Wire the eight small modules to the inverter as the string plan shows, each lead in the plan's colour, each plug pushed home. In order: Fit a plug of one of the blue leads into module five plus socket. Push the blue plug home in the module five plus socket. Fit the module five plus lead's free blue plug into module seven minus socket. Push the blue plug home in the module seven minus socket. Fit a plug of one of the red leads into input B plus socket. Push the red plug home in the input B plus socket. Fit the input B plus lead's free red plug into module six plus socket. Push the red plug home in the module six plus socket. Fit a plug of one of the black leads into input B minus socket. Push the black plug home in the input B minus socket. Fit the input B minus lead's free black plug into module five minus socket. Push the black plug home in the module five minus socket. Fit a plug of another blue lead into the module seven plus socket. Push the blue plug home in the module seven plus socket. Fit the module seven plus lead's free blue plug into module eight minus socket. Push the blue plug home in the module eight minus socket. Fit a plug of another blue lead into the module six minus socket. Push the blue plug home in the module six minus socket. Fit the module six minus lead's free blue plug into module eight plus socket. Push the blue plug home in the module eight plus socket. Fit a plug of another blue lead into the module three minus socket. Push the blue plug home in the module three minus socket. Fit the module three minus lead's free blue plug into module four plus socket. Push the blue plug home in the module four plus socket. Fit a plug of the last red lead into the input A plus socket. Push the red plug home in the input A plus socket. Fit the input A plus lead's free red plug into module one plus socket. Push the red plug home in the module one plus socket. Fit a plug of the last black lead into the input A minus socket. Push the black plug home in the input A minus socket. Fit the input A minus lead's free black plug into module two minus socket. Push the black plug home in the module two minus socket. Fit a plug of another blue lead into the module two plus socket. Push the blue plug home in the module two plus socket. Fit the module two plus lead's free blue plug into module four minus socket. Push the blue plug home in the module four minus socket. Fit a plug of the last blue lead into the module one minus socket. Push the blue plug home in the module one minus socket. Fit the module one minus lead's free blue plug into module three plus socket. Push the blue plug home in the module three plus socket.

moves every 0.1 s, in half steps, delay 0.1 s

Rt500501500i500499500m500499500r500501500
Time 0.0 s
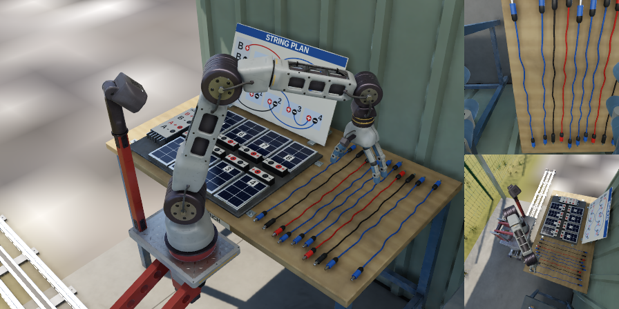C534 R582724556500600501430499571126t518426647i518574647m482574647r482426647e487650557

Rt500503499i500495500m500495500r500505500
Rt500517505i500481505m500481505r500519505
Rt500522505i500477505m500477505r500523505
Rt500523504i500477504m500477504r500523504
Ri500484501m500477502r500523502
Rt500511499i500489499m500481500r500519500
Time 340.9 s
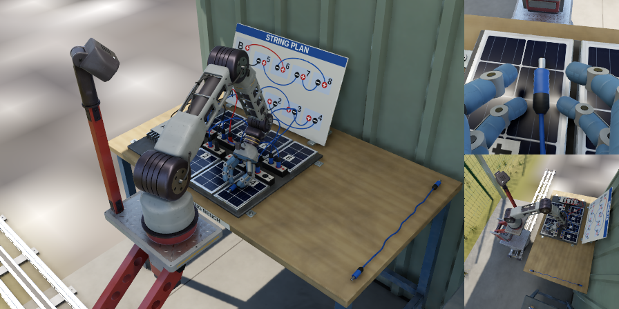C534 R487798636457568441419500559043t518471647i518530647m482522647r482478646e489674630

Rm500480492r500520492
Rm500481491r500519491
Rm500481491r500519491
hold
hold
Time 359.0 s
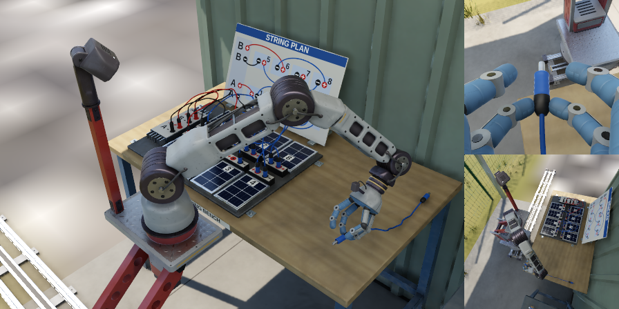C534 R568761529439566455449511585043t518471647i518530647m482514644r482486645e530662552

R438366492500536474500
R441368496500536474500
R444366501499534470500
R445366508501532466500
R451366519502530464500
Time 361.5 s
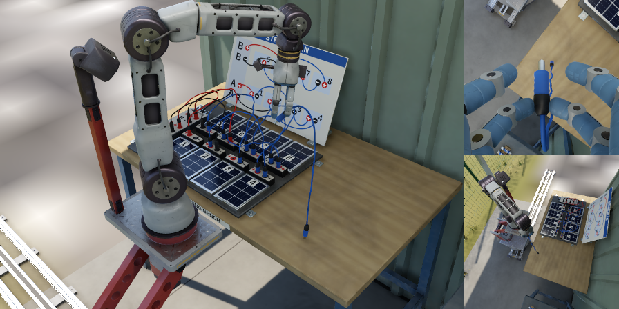C534 R526681570487599495508506599043t518471647i518530647m482514644r482486645e443611547

R471486540506496496500
R470488542509494495500
R466486542512492492500
R454486550519482486500
R436486560523472481500
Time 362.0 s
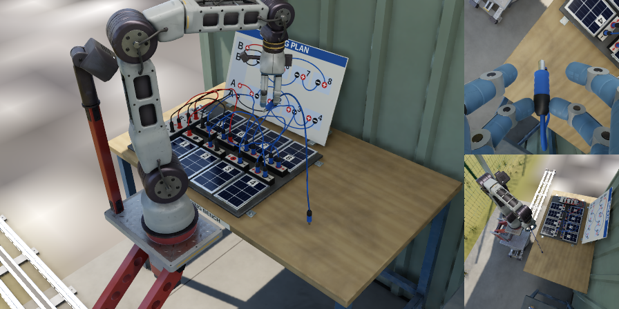C534 R519677581492600502504498600043t518471647i518530647m482514644r482486645e435612544

R423490566528466479500
R421496567531464478500
R417498566531462478500
R416500567530462480500
R416500567531460482500
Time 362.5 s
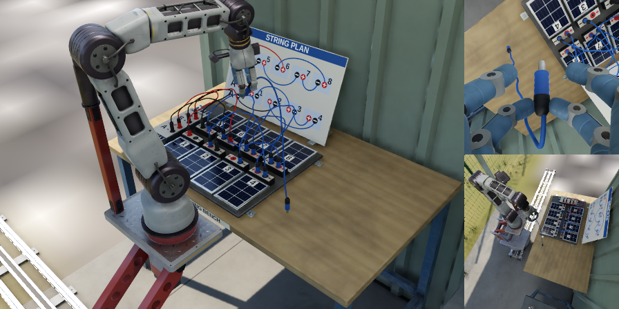C534 R500675598507597525474478594043t518471647i518530647m482514644r482486645e416615531

R418502568530460484500
R422508570527462487500
R426514571523462490500
R430522575522462494500
R433530579519464497500
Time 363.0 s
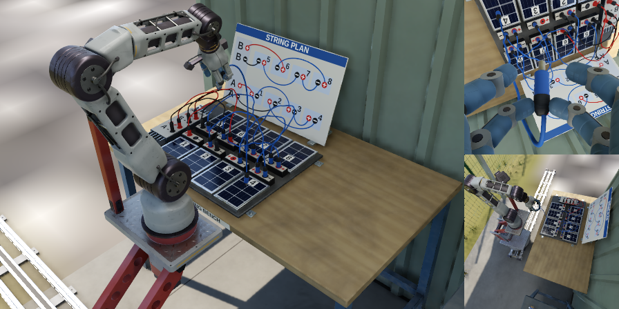C534 R479676616507587549442463572043t518471647i518530647m482514644r482486645e411620515

R435546586513466499500
R438558594510468502500
R443572598507472503500
R450584596506476502500
R455594594502480501500
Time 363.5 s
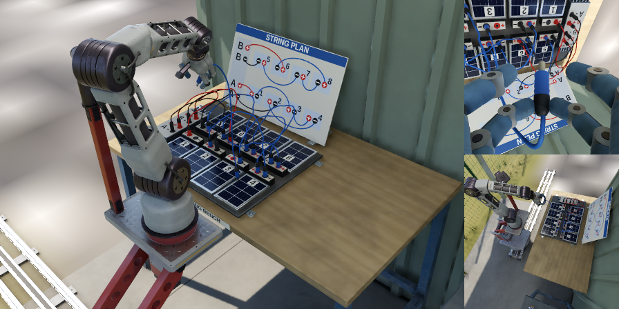C534 R462688639492581558424457549043t518471647i518530647m482514644r482486645e426616519

R460600594500484500500
R462602594499486497500
R463602595499488493500
R463604595499490491500
R464604593498490488500
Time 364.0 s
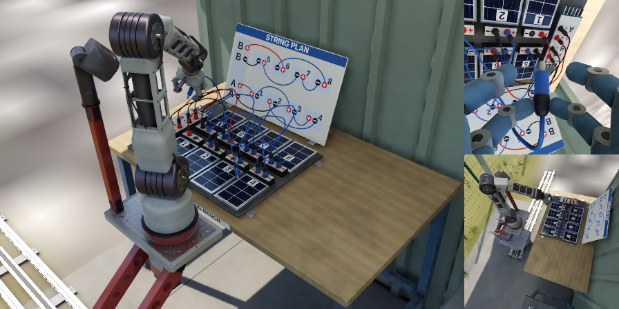C534 R451713662486581556417459538043t518471647i518530647m482514644r482486645e441611549

R469608591500492485500
R474610591500494483500
R481614589499498480500
R485616589498498478500
R491618587499500476500
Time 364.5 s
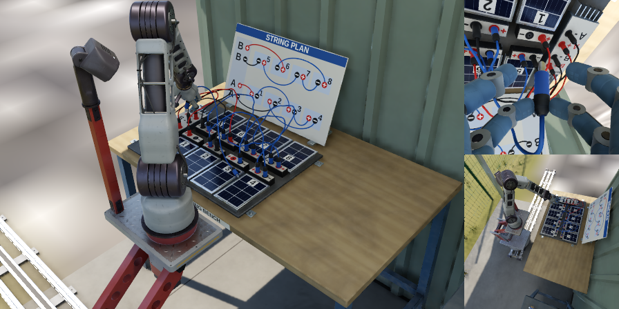C534 R444740685494584554410472533043t518471647i518530647m482514644r482486645e443619586

R495620587500500474500
R498618584501502472500
R501614578501502472500
R501602561501502477500
R503586546500502483500
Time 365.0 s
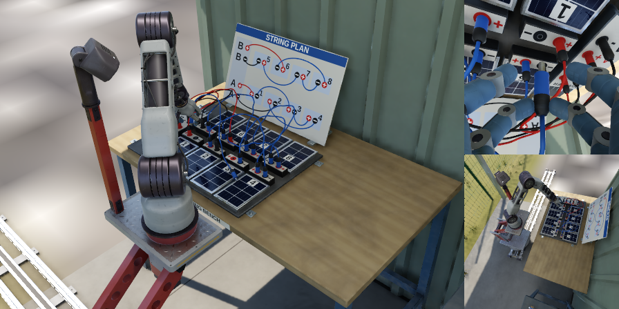C534 R443770706513583554406493533043t518471647i518530647m482514644r482486645e437639618

R503566529
R504550517
R504528506
hold
hold
